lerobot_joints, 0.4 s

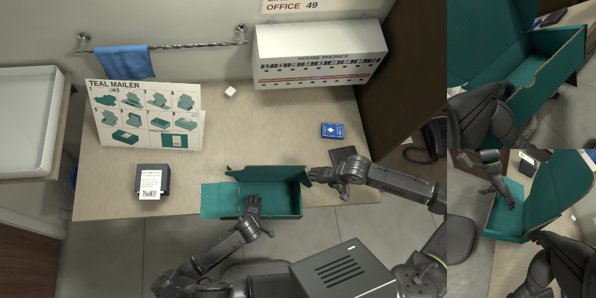R joints 67 60 -88 119 71 -63 6, 399 -192 947, -22 -27 -94, 53 77 -35, 81, tips 13 -31 89, 16 107 92, 4 111 91, -11 111 88, -26 105 69. L joints 6 30 -55 115 2 -66 52, 346 45 807, -11 -10 -99, -97 24 8, 81, tips 13 31 89, 17 -110 90, 3 -111 90, -11 -111 88, -26 -105 70. Torso joints 814. Base. Camera 110 182 2052, 39 -2 -92, -7 -100 -1
{"right_j1.pos": 66.8, "right_j2.pos": 60.0, "right_j3.pos": -88.0, "right_j4.pos": 119.4, "right_j5.pos": 70.7, "right_j6.pos": -63.5, "right_j7.pos": 6.4, "right_grip.pos": 100, "right_thumb_x.pos": 12.8, "right_thumb_y.pos": -30.9, "right_thumb_z.pos": 88.7, "right_index_x.pos": 15.7, "right_index_y.pos": 106.7, "right_index_z.pos": 91.6, "right_middle_x.pos": 3.5, "right_middle_y.pos": 110.6, "right_middle_z.pos": 90.8, "right_ring_x.pos": -10.7, "right_ring_y.pos": 111.2, "right_ring_z.pos": 88.0, "right_little_x.pos": -25.9, "right_little_y.pos": 105.5, "right_little_z.pos": 69.5, "left_j1.pos": 5.7, "left_j2.pos": 30.2, "left_j3.pos": -55.1, "left_j4.pos": 115.3, "left_j5.pos": 2.0, "left_j6.pos": -66.0, "left_j7.pos": 51.7, "left_grip.pos": 100, "left_thumb_x.pos": 12.7, "left_thumb_y.pos": 31.3, "left_thumb_z.pos": 88.9, "left_index_x.pos": 17.3, "left_index_y.pos": -110.5, "left_index_z.pos": 89.9, "left_middle_x.pos": 3.0, "left_middle_y.pos": -111.2, "left_middle_z.pos": 90.2, "left_ring_x.pos": -10.8, "left_ring_y.pos": -110.9, "left_ring_z.pos": 87.5, "left_little_x.pos": -25.7, "left_little_y.pos": -104.9, "left_little_z.pos": 70.2, "t1.pos": 814.4, "forward.pos": 0.0, "left.pos": 0.0, "turn_left.pos": 0.0}

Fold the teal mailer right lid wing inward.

{"right_j1.pos": 64.3, "right_j2.pos": 52.6, "right_j3.pos": -87.2, "right_j4.pos": 124.6, "right_j5.pos": 56.0, "right_j6.pos": -71.3, "right_j7.pos": 40.5, "right_grip.pos": 100, "right_thumb_x.pos": 12.9, "right_thumb_y.pos": -31.0, "right_thumb_z.pos": 88.7, "right_index_x.pos": 21.2, "right_index_y.pos": 112.0, "right_index_z.pos": 88.5, "right_middle_x.pos": 3.6, "right_middle_y.pos": 110.3, "right_middle_z.pos": 90.5, "right_ring_x.pos": -10.6, "right_ring_y.pos": 111.4, "right_ring_z.pos": 87.9, "right_little_x.pos": -25.3, "right_little_y.pos": 105.5, "right_little_z.pos": 69.4, "left_j1.pos": 7.0, "left_j2.pos": 29.6, "left_j3.pos": -55.3, "left_j4.pos": 113.0, "left_j5.pos": 6.6, "left_j6.pos": -67.2, "left_j7.pos": 50.3, "left_grip.pos": 100, "left_thumb_x.pos": 12.3, "left_thumb_y.pos": 30.5, "left_thumb_z.pos": 88.8, "left_index_x.pos": 17.3, "left_index_y.pos": -110.4, "left_index_z.pos": 89.9, "left_middle_x.pos": 4.2, "left_middle_y.pos": -88.1, "left_middle_z.pos": 101.1, "left_ring_x.pos": -10.8, "left_ring_y.pos": -110.8, "left_ring_z.pos": 87.6, "left_little_x.pos": -25.8, "left_little_y.pos": -105.9, "left_little_z.pos": 69.0, "t1.pos": 813.5, "forward.pos": 0.0, "left.pos": 0.0, "turn_left.pos": 0.0}
